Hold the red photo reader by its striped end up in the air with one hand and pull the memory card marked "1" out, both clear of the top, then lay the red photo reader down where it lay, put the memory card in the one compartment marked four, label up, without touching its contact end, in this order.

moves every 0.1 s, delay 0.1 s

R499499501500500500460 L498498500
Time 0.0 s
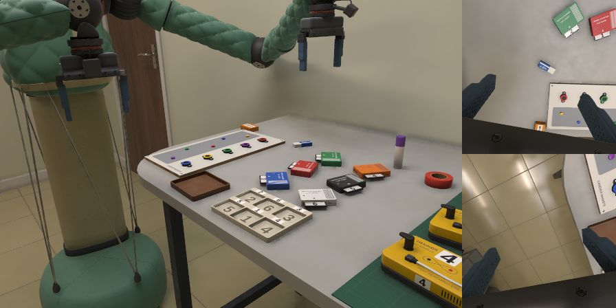C520 R423545440500600500588500547110e303507404 L558532498500600500412500453110e525525610

R503499501501501500460 L486497484e502502480
R511500501502503500460 L467494459e504500460
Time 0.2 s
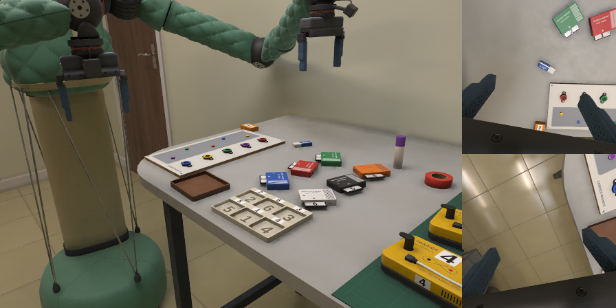C520 R423545440500600500588500547106e303508404 L558532497500600500412500453110e525525610

R524502501504507500463 L454492441e505498444
R538504503506510499500 L450492436500500500460e503496439
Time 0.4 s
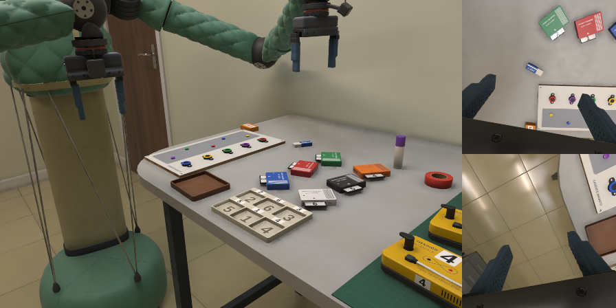C520 R426545440500600502590499544070e305508405 L550531487500600500412500453110e526525603

R547506505508512499500 L456493451499497499460e502494454
R552505506509513499500 L465493475497491497460e503491479
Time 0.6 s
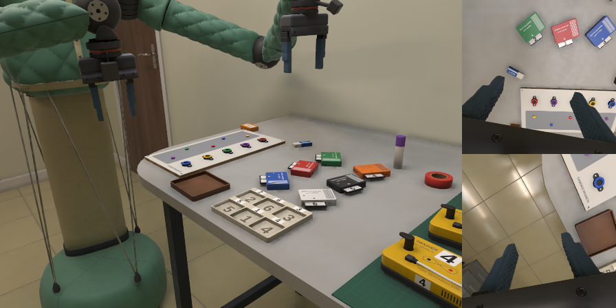C520 R436546441500600507593497536058e312510406 L540530473500600501412500453078e528524592

R553505507509514500500 L472494494496487496478e505489498
R552504507508514499500 L474494499496486496500e505489500
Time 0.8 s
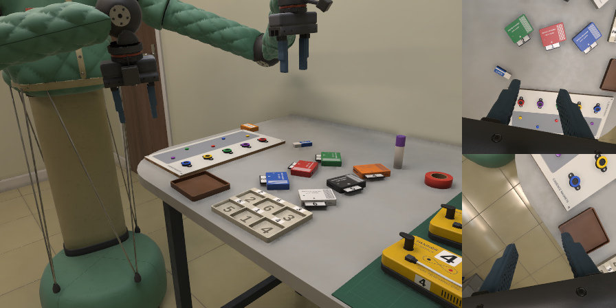C520 R447548442501599514596495527058e322513408 L534529469503600499416502446048e528521588

R553504505508514499500 L473493497496486496500e504489497
R554505503509514499500 L473494496496486496500e504489497
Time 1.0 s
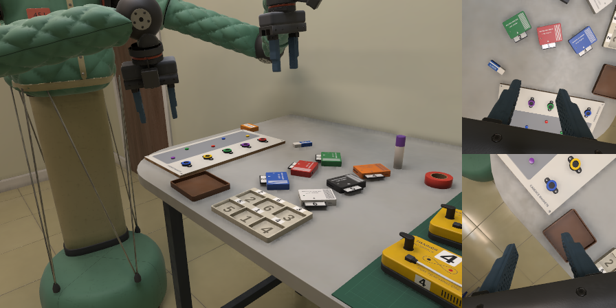C520 R458549443503598520598494517058e331515411 L529528469506600497422503438048e530518589

R555506504509514499500 L473495496496486496500e504489496
R553506504509514499500 L474496497496487496500e504489495
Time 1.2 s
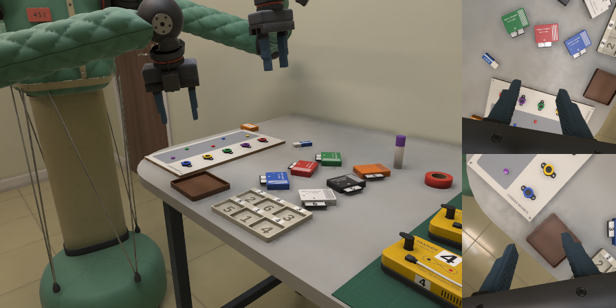C520 R470551444505596527600493506058e340517415 L523527468510599495429504430048e531515589

R554505504509514499500 L475494497496487496500e503490493
R553504505508514498500 L475494497496486496500e503489491
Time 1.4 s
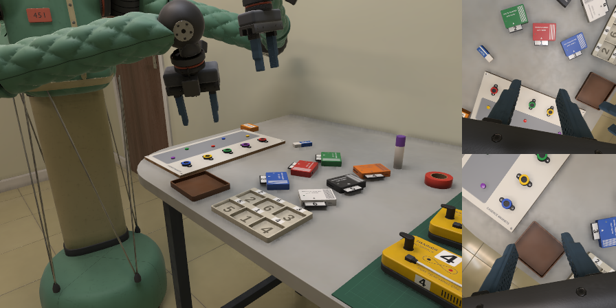C520 R482552445508594533600493495058e350518420 L518527467514599493436504423048e532513588

R554504505508514498500 L473494497496486497500e503488488
R555505504509514499500 L473494497497486496500e503489487
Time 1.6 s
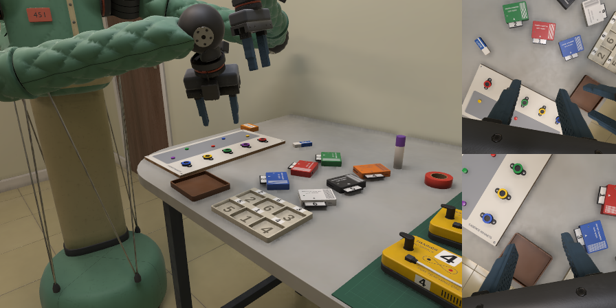C520 R493553446512592537599493485058e358519424 L513526466518598492445504417048e533510587

R554505504509514499500 L474494497497487496500e502490485
R554504504508514499500 L474494496496487496500e502489484
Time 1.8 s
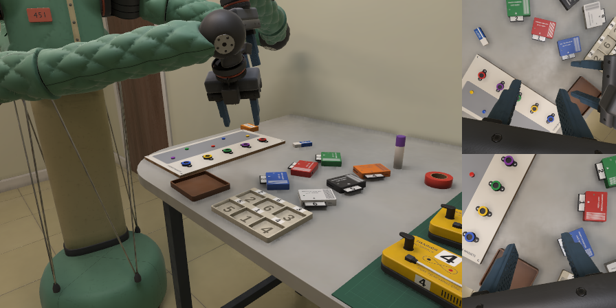C520 R505555447515589543597495475058e368519430 L508525465521597492453503412048e534507585

R553505504508514499500 L474494497496487496500e502488484
R550503503507513499500 L476494498497487497500e501489483
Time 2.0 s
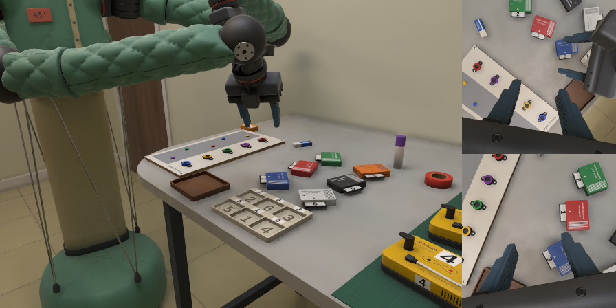C520 R517556447520586546594497465058e377518437 L503524464525596492462502407048e534504582

R541502503506511499500 L479495498498489497500e501492485
R529501503504508499500 L484497499498493498500e500493488
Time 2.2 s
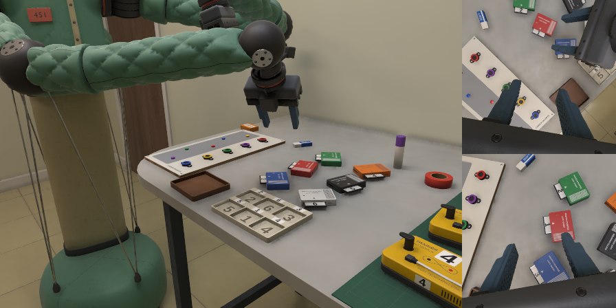C520 R527557448524584549590500457058e387515444 L498524464528596492471501404048e535501579

R514500501502505499500 L490497499499496499500e500497493
R504498500 Le500499497
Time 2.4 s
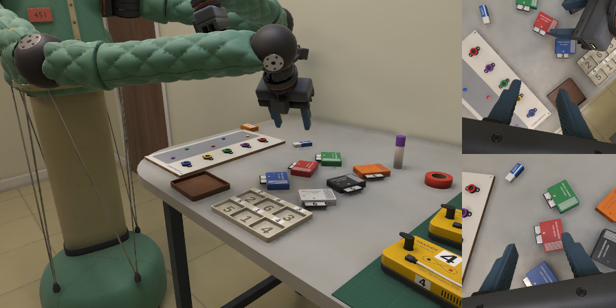C520 R533558448526582551588501453058e393513450 L496523464530595492475500403048e535499576

hold
hold
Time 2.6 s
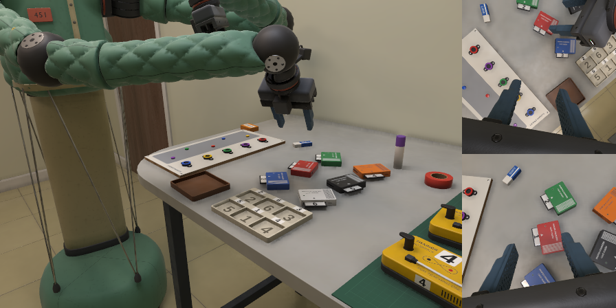C520 R534558448527582551588501452058e394512451 L495523463530595493476500403048e535499576

hold
hold
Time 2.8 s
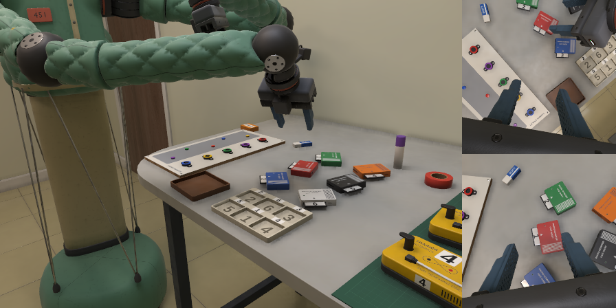C520 R533558448527582550588500452058e394512451 L495523463530595493476500403048e535498576

hold
L497497501
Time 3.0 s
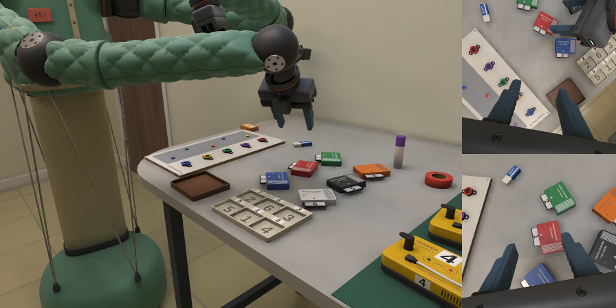C520 R534558448527582550588500452058e394512451 L496523464530595493476500403048e535498576

R498498501
hold
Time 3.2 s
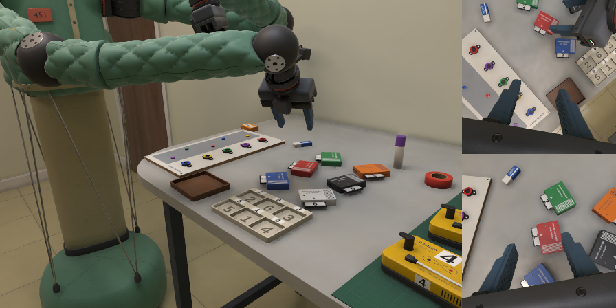C520 R534558448527582550588500452058e394512451 L495523464530595493476500403048e535498576

hold
hold
R498499501 L498500501
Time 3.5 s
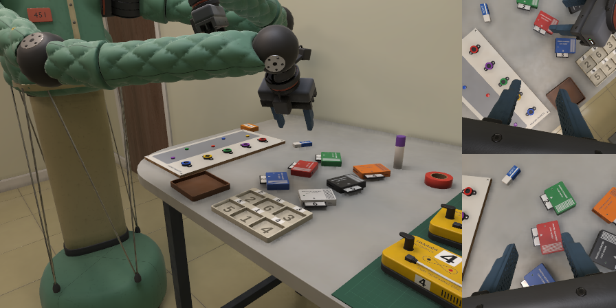C520 R534558448527582550588500452058e394512451 L495523464530595493476500403048e535498576

R498506501e512502511 L498507501e500510500
R498515501e512511510 L498515501e500520500
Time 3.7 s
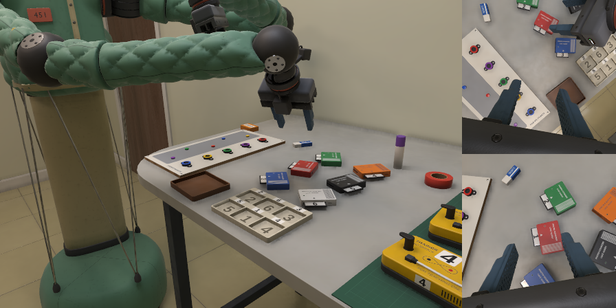C520 R534559448527582550588500452058e394512451 L495523464530595493476500403048e535498576

R498523500e512519511 L499523500e499528499
R499524500e512518511 L499525500e499528500
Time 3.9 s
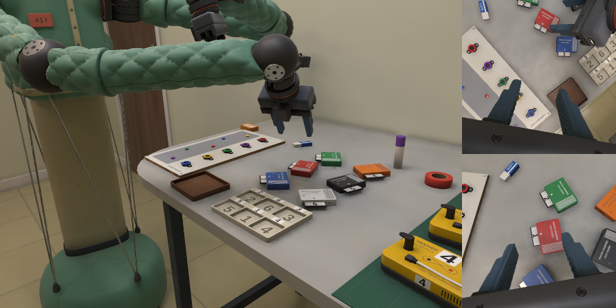C520 R533563449527582550588500452058e394516451 L495528464530595493476500403048e535502576

R498525501e511519511 L499526500e499527500
R497523501e511518510 L498523501e499526500
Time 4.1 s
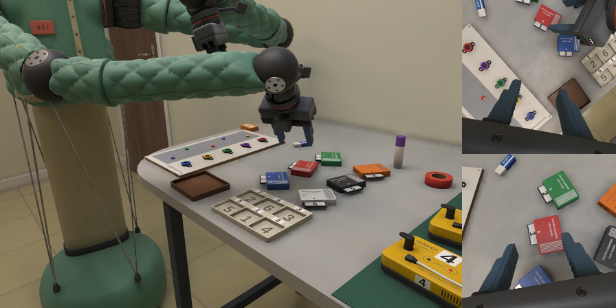C520 R534569448527582550588500452058e394521451 L495534464530595493476500403048e535507576

R497516501e511516509 L498516501e500524499
R498507501 L498507501e500516500
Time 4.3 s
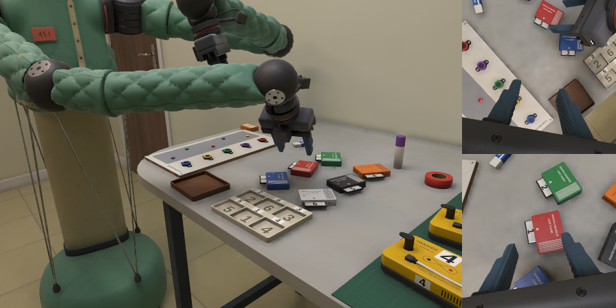C520 R533574448527582550588500452058e394527451 L495539464530595493476500403048e535513576

R498500501 Le499507499
hold
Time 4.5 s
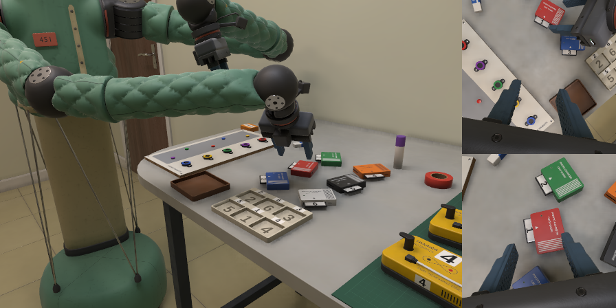C520 R534576448527582550588500452058e394530451 L495540464530595493476500403048e535516576

hold
hold
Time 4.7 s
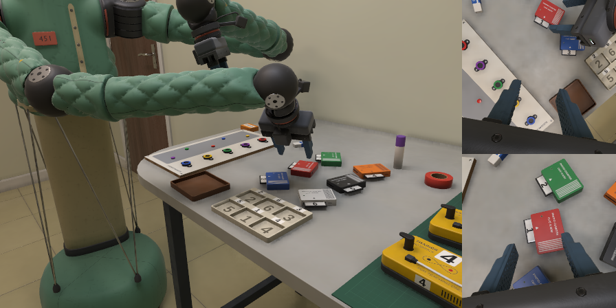C520 R533575448527582550588500452058e394529451 L495540464530595493476500403048e535516576

R500501498
R502505495
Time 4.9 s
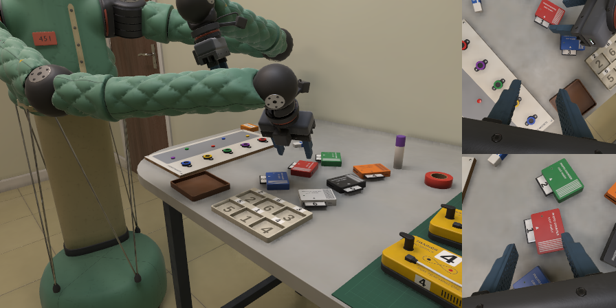C520 R534576448527582550588500452058e394529451 L495540464530595493476500403048e535516576

R503510494
R502513494
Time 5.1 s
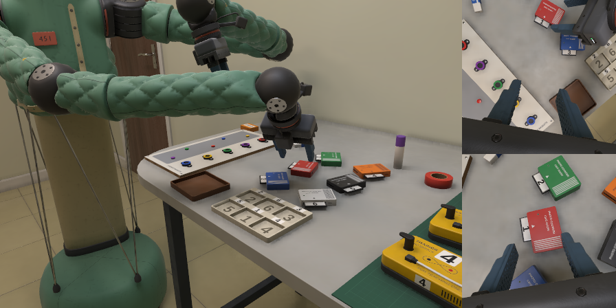C520 R535578447527582550588500452058e396529452 L495540464530595493476500403048e535516576

R501514496
R499514497
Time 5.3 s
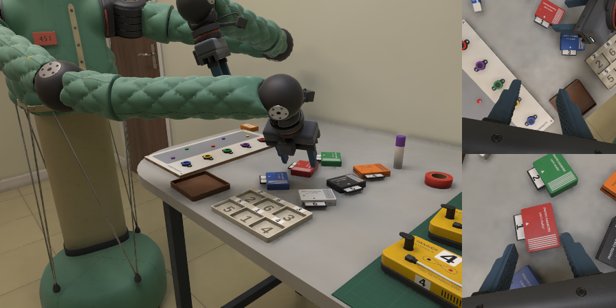C520 R536581445527582551588500452058e398528454 L495540464530595493476500403048e535516576

R497511500
R496508500
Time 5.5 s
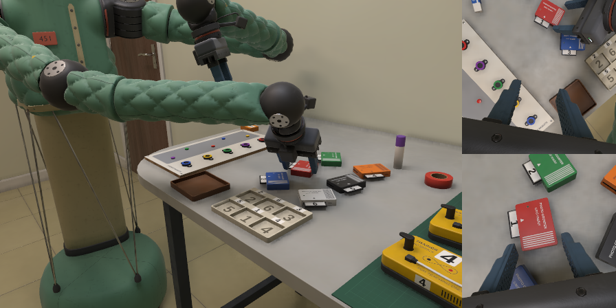C520 R536584445527582551588500452058e400527457 L495540464530595493476500403048e535516576

R496504500
R496501500
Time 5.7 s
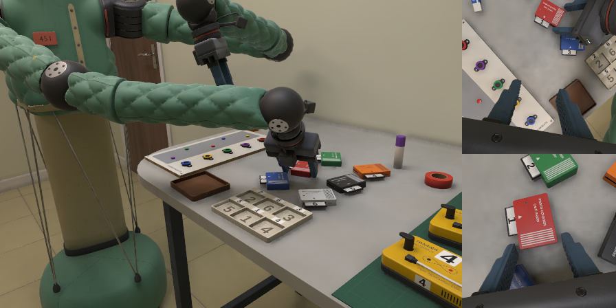C520 R536586445527582550588500452058e400528457 L495540464530595493476500403048e535516576

hold
hold
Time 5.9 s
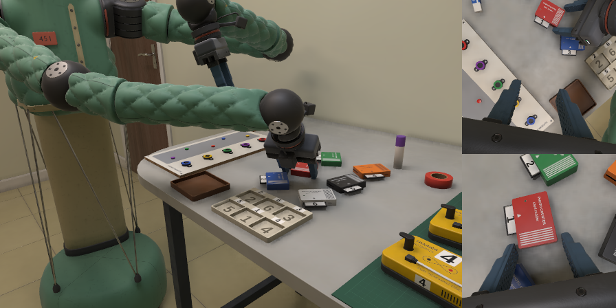C520 R536587444527582550588500452058e400528458 L495540464530595493476500403048e535516576

R496498501500500499477
hold
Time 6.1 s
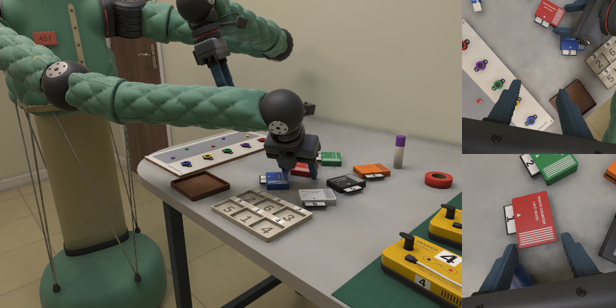C520 R536587444527582550588500452058e400528458 L495540464530595493476500403048e535516576

hold
hold
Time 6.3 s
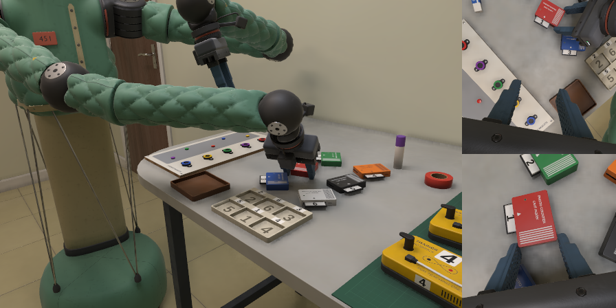C520 R535587444528582551588500452049e400529457 L495540464530595493476500403048e535516576

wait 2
R497494502 L499498497e500497496
R497489501 L501498492e501493494
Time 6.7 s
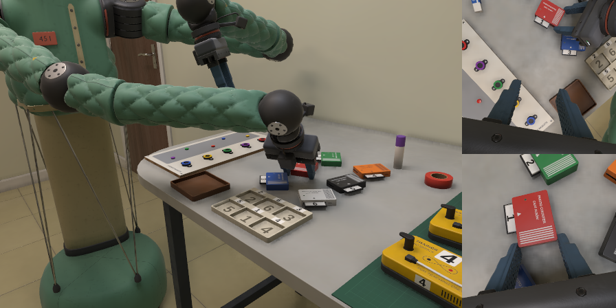C520 R536587444528582550588500452049e400529457 L495540464530595493476500403048e535516576

R495483499 L506499487e501491493
R491478498500498500500 L510503485e500495493
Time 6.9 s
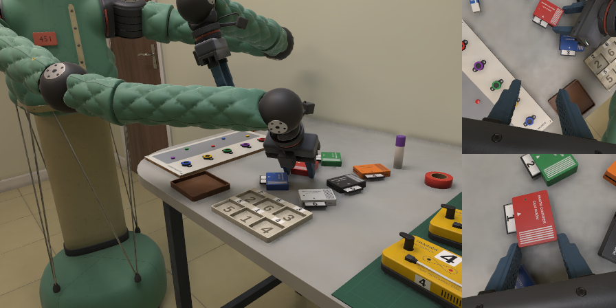C520 R536586444528582550588500452049e399529456 L496540462530595493476500403048e535514575

R486474494500495500500 L514507484
R482471491500492500500 L517511485
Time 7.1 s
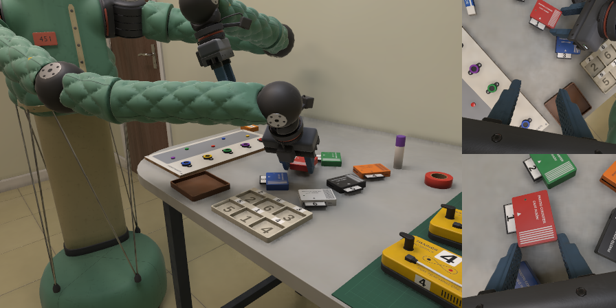C520 R534582444527582550588500453049e397528454 L498541459530595493476500403048e535512573

R479470488500490500500 L519513485
R477469488501490500500 L519514484
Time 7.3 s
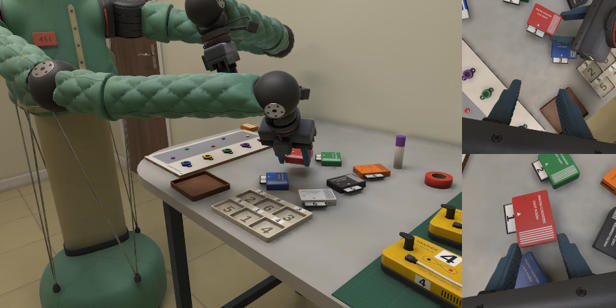C520 R531577441524582552591500458049e395526451 L502544456530595493476500403048e535513572

R476471487501490500500 L518512485
R478473489500491500500 L516510486
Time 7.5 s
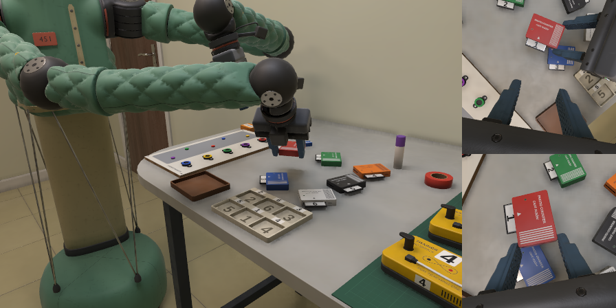C520 R527571438520582553594500465049e393524447 L507547452530595493476500403048e535514572

R483479492500493500500 L512507490
R489486496500495500500 L507505494
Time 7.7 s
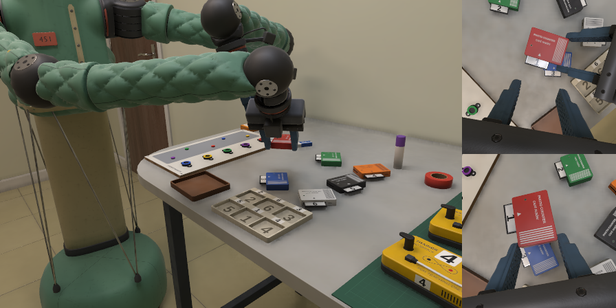C520 R522565436517582555596500471049e391522444 L510550449530595493476500403048e534515571

R493492498 L504502498
L501499500
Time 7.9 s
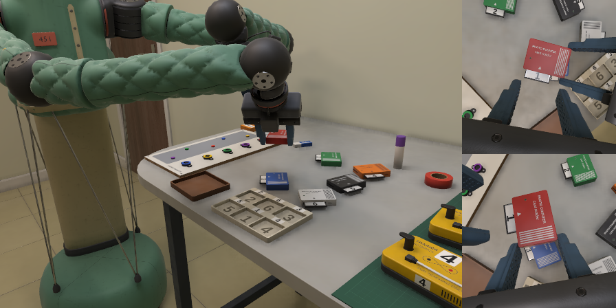C520 R520563435515582555597500475049e390521443 L512551447530595493476500403048e534516570

hold
hold
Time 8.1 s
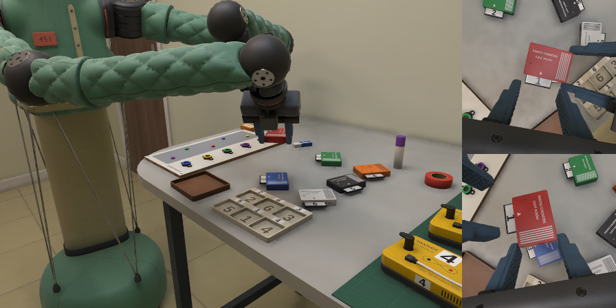C520 R520562434514582555597500475049e390521442 L513552447530595493476500403048e534516570

hold
hold
R498497501
